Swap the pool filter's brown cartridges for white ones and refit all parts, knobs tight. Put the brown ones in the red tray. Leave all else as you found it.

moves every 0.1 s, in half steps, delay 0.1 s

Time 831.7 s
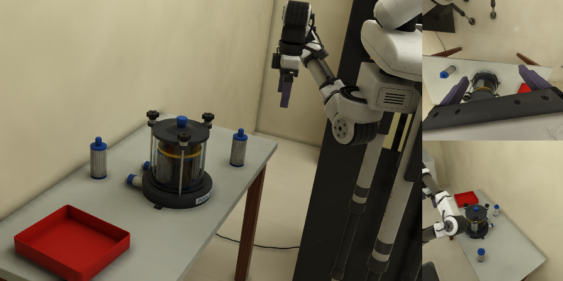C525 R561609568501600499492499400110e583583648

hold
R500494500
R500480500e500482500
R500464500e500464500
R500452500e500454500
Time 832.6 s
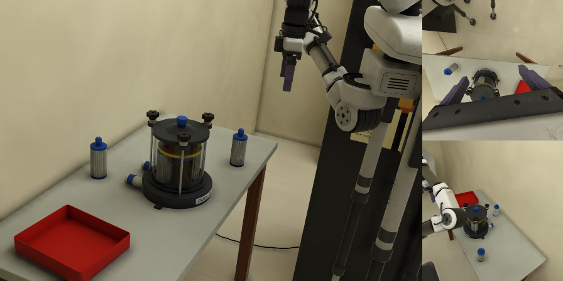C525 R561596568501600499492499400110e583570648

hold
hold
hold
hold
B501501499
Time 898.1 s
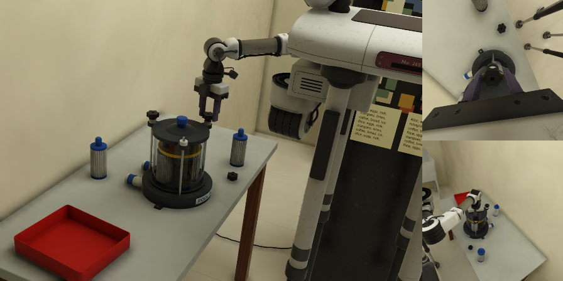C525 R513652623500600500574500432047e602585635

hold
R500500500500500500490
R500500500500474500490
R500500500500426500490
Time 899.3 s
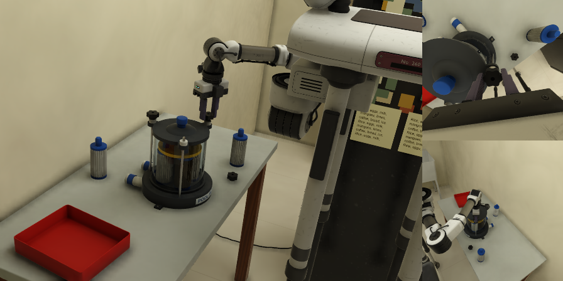C525 R513652623499600499562501578037e601604640

R503498500503378498500e497506502
R503498500503378498500e497494500
R503498500503380498500
R503498500503380498500e497490500
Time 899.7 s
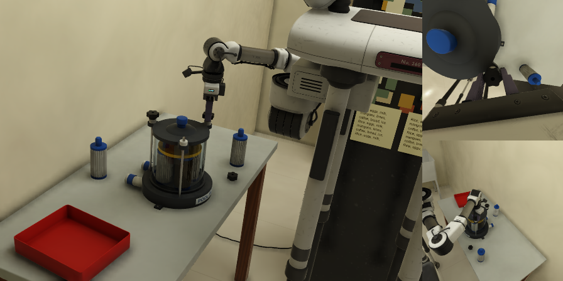C525 R513652623499600499479501598037e601607641

R503498500503378498500e497488500
R503498500504378499500e499492498
R501498502504378499500e500486497
R501498502504378499500
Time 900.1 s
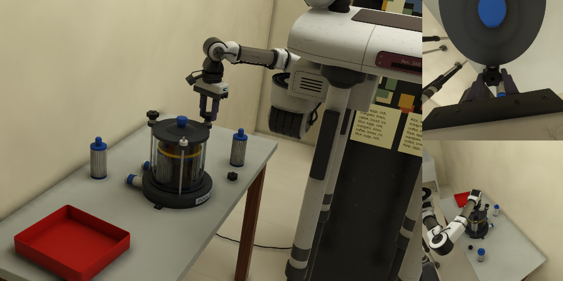C525 R513652623500600498412501547037e600606641

R501498502503380500500e502496499
R501498502503380500500e503494498
R501498502503378500500
R501498502503378500500e502500499
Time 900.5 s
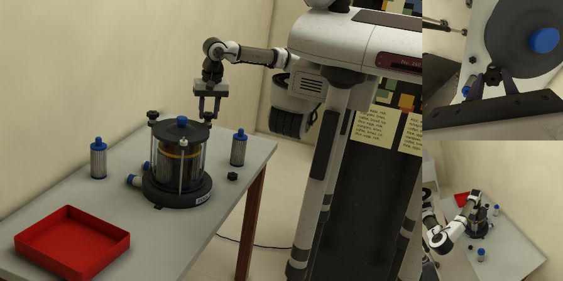C525 R513652623500600500407500463037e600607641

R500498503502378499500e504492499
R500498503502378499500
R498498501502404499500
R498498501502452499500
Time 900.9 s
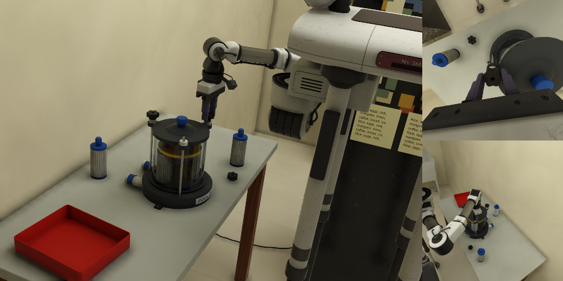C525 R513652623500600500469500405037e600609641

hold
hold
R500500500500500500500
hold
hold
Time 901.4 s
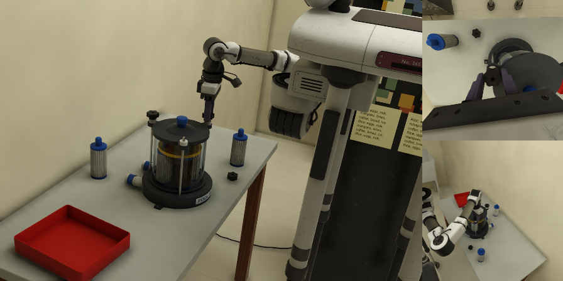C525 R513652623500600499480499402037e600609641

hold
R500500500500500500510
hold
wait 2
R500500500500504500500
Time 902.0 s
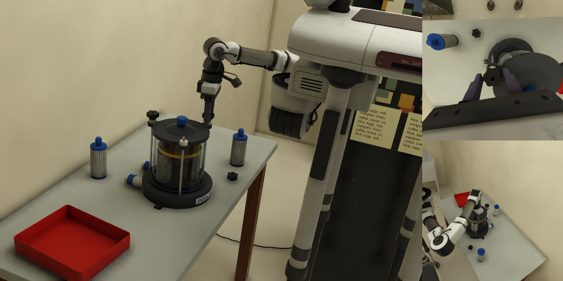C525 R513652623500600499480499402047e600609641

R500500500502540499500
R500500500501586502500
R500498500501614502500
R500500500498620501500
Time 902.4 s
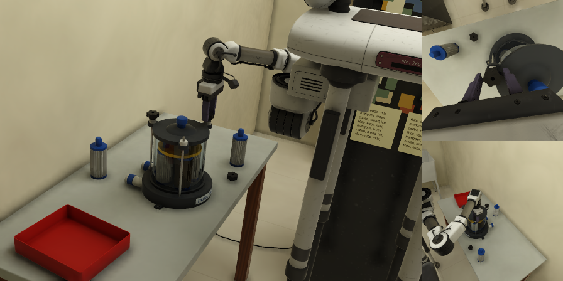C525 R513652623499600500443500418047e601605640

R500500500498622501500
R500500500498622501500
R500500500500622500500
R500500500501620502500
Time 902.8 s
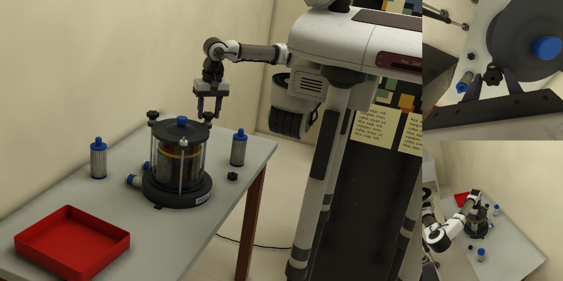C525 R513652623500600500400500491047e602596638

R500500500501620502500e506450484
R500500500500622503500
R500498500498622501500e502472489
R501500502498622501500e502492496
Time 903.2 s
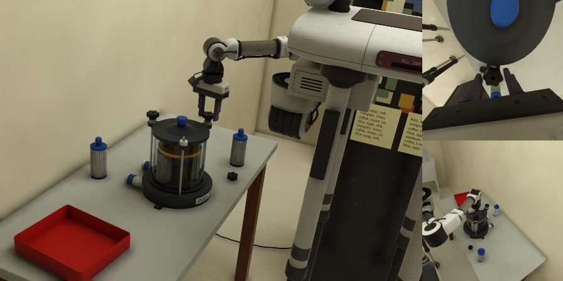C525 R513651623500600500429500571047e602588635

R500500500500620503500e503506500
R500500500501620502500e500502500
R500500500500622500500e497504502
R500500500498622501500e500500500
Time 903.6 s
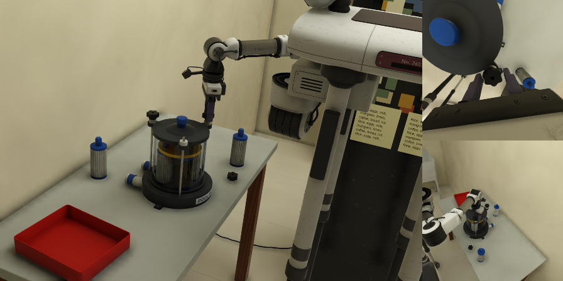C525 R513651623500600500509500600047e602588635

R500500500500622503500e502492496
R502500499501622502500e500500500
R500500500500620500500e500498500
R500500500498620501500e501506502
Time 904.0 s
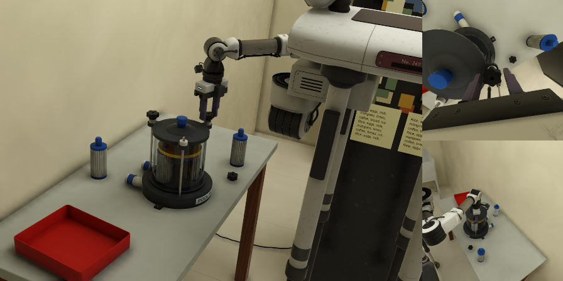C525 R513651623500600500582500557047e602588635

R500500500498622501500e500500500
R500500500500622500500e498506504
R500500500500622500500
R500500500501618502460e500496497
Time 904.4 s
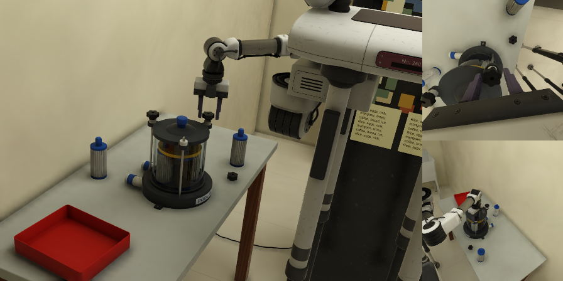C525 R513652623500600500596500473047e602587635

R500500500501582502460e502510503
R500500500498536501460
hold
R500500500500500500460
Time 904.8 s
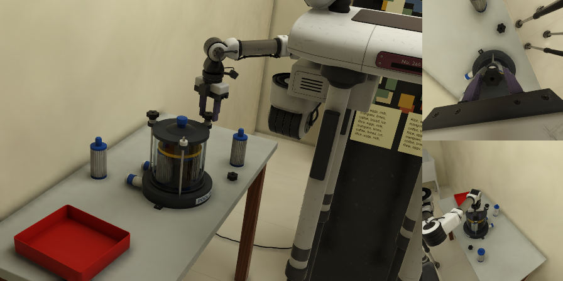C525 R513651623499600500573500431038e603588635

R502500499500498500490
R502500499500496500490
R502500499502460499490
R500500497502414499500
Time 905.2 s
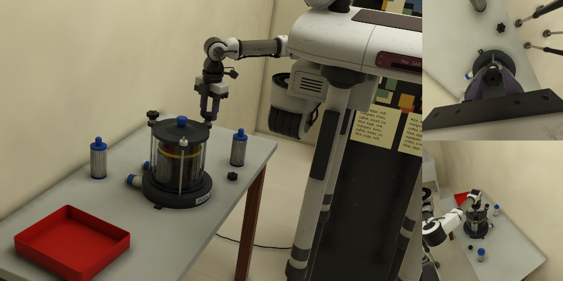C525 R513651623499600500575500434037e603589636

R500500497502386499500e497548517
R500500497500378497500
R502500499500376497500
R502500499499376498500
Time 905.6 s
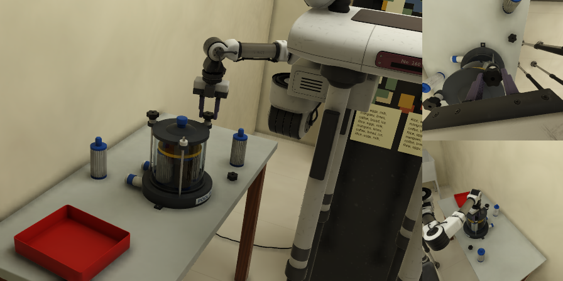C525 R513651623500600500600500507037e602598639

R503500498499376498500
R503500498500376497500
R503500498500376497500e496518505
R503500498500376497500e498502501
